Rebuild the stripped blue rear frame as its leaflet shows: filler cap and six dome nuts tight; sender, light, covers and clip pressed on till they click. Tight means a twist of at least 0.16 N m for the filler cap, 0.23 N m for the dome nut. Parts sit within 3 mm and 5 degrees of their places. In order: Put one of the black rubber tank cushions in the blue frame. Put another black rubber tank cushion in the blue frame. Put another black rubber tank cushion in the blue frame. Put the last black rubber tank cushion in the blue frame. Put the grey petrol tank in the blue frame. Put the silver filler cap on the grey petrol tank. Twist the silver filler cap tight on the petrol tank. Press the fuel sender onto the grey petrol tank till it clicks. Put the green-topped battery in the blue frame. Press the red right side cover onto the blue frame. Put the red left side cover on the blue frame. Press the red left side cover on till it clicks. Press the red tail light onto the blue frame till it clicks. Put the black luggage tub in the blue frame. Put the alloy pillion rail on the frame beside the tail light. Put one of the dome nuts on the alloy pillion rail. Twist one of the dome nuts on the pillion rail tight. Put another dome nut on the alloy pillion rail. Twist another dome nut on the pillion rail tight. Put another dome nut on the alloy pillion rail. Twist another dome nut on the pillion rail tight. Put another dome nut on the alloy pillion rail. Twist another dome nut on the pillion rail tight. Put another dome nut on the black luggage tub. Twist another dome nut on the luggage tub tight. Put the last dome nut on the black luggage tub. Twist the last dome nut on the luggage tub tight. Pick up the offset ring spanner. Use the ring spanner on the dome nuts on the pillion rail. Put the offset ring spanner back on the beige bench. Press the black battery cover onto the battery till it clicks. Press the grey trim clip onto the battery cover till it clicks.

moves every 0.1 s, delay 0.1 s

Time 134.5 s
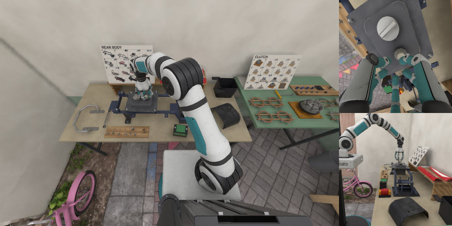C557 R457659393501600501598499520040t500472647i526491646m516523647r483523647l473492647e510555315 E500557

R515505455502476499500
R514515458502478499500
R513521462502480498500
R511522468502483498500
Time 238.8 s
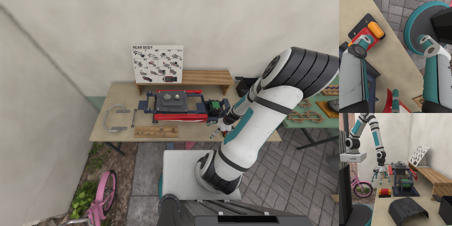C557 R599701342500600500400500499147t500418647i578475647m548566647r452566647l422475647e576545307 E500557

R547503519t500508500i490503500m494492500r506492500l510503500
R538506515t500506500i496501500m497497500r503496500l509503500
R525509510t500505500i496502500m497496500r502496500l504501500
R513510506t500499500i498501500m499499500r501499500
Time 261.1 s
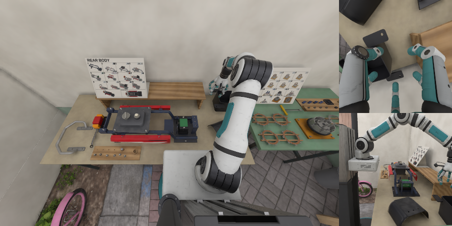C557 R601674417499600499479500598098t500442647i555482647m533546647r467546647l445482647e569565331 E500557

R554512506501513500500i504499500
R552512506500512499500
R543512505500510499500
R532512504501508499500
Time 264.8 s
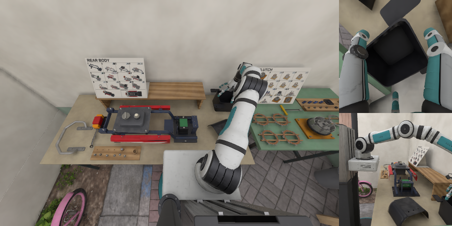C557 R631686421499600500504500600158t500405645i597469641m557579643r443578644l402469639e585588337 E500557

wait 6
R500502498
R500506497
R500510498
R499512499
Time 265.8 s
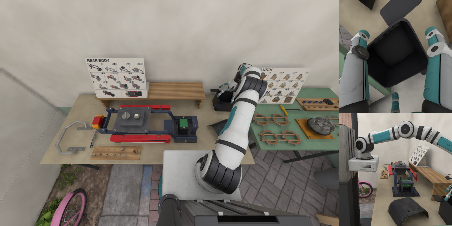C557 R631688421499600500503500600158t500405645i597469641m557579643r443578643l401468639e586589337 E500557

R499513499
R499512499
R500508499
R500506499
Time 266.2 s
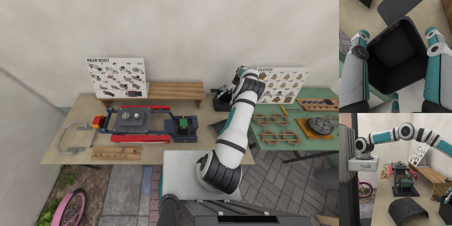C557 R631693421499600500504500600158t500405645i597469641m557579643r443578643l401468639e586592337 E500557

hold
hold
hold
hold
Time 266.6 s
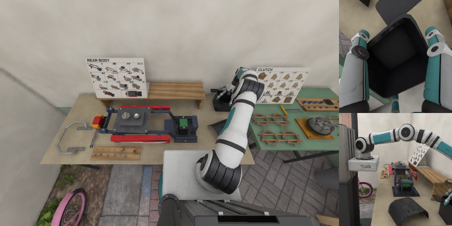C557 R631695421499600500504500600158t500405645i597469641m557579643r443578643l401468639e586593338 E500557

Rt500507502i487504506m494492503r505493503l515505507
Rt500510502i484505506m493490503r507491503l518506507
Rm494491503l512504506
Rt500502501i492502504m498497502r502497502l511503505
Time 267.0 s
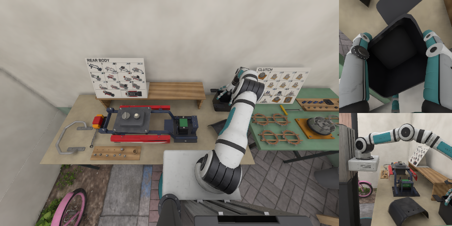C557 R631694421500600500504500600158t500411646i591471643m553573645r447573645l407471642e586593338 E500557

Rt500513505i473508509m486481507r513481507l529509510
Rt500528506i453514509m474463506r526463506l550515509
Rt500540505i437519504m465450501r535450501l565520505
Rm467452501r533451501
Rm468452501r531452501
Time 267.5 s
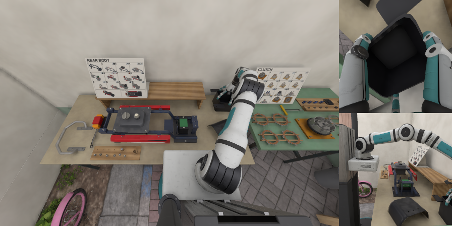C557 R631694421500600500503500600157t500413647i589473644m549571647r451571647l409472643e586593338 E500557

Rm469452501l563518505
Ri438517504
R499498498
R497486497m470451501r530451501l564518505
R494471495
R489454491
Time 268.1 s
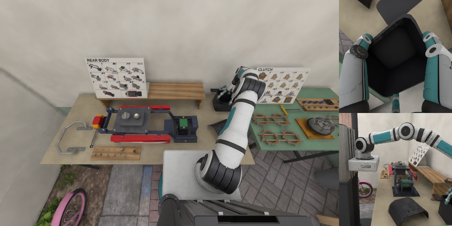C557 R630689420500600500503500600157t500413647i589473644m549571647r451571647l409472643e585588336 E500557

R483446486i438516504m471451501r529451501
R478442482500499500500
R476443480m472451501r528450501l564517505
R475443479
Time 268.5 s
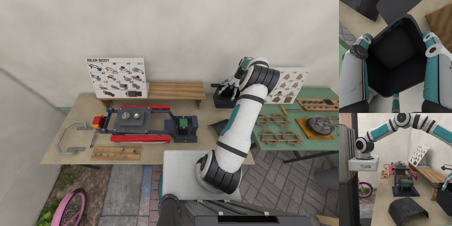C557 R621667413500600501503499600157t500412647i589472644m549571647r450571647l409472643e578567328 E500557

R474444479
R473447478
R471452476i437516504m473451501r527451501
R466464472
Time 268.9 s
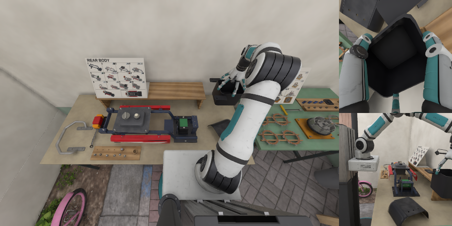C557 R612648405500600501503499600157t500412647i589472644m549571647r450571647l409471643e572554319 E500557

R461477469
R456492465m474451501r526451501
R454504463
R455513463
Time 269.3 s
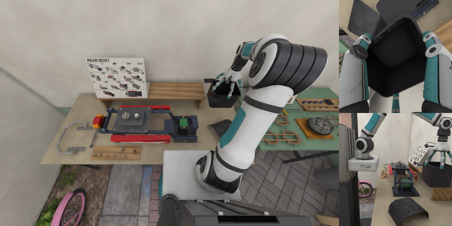C557 R594641392500600501503499600157t500412647i589472644m549570647r450570647l409471643e562541305 E500557

R458515465499499501500t500540505m475451502r525451502
R464514470
R472510477
R485505486m476452502r524451502l565517505
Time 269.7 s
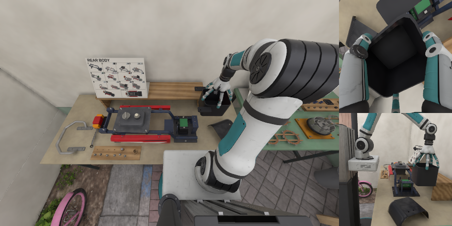C557 R578648379500600500502500600157t500412647i589472644m550570647r450570647l409471643e555534295 E500557

hold
hold
Rm477452502r523451502
hold
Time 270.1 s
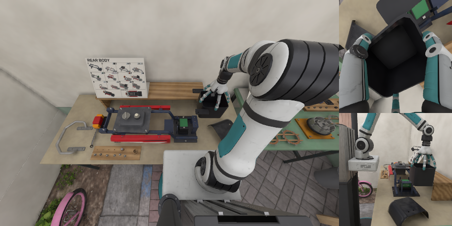C557 R575649377500600500502500600157t500412647i589472644m550570647r450570647l409471643e553534292 E500557

hold
hold
R501498499i436516504m478452502r522452502
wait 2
Rm479452502r521452502
hold
B499502500
B497509500
Rt500541505m480453502r520452502 B495518500
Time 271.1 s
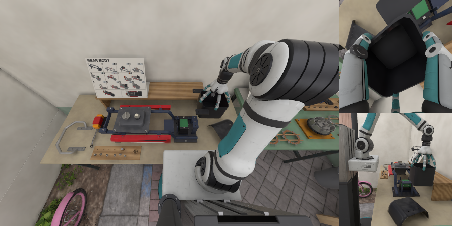C557 R575649377499600500502500600157t500412647i589472644m550570647r450570647l409471643e553534292 E500557

B492527500
B489535500
B486543500
Ri435515504m481453502r519452502 B485549500
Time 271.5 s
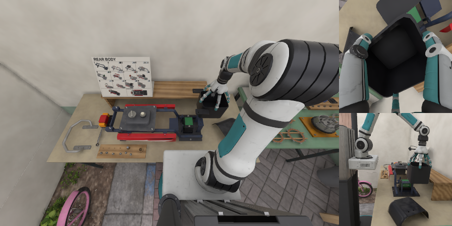C557 R575649377499600500502500600158t500412647i589472644m550570647r450570647l409471643e555534293 E500557

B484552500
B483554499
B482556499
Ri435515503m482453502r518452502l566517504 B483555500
